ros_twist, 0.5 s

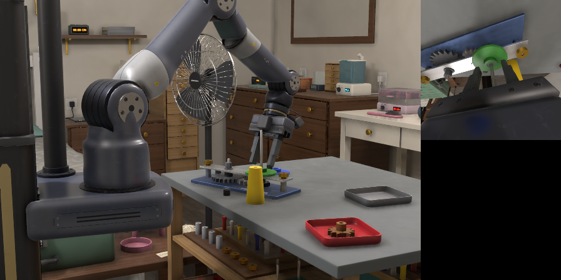R 476 183 83, -36 -22 -91, 50 -86 0, 48. Base. Camera -139 -1289 389, 30 94 -16, 95 -30 -1

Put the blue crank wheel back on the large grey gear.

twist: {linear: {x: 0.108, y: 0.167, z: 0.056}, angular: {x: 0.19, y: -0.33, z: 0.02}}
gripper: {position: 0.048}
cmd_vel: {linear: {x: 0.000, y: 0.000}, angular: {z: 0.000}}
